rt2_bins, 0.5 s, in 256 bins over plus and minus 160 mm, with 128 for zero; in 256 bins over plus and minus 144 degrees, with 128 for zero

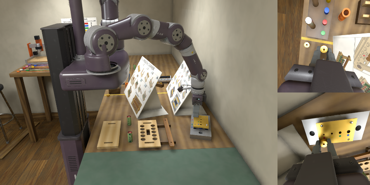R 495 34 923, 0 1 -100, -21 -98 -1, 24. L 48 454 941, 0 31 -95, 100 -1 0, 24. Base. Camera 188 -994 1488, 0 92 -39, 100 -2 -3

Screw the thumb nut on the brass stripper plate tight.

0 128 128 128 128 128 105 148 128 128 128 128 128 128 220 128 128 128
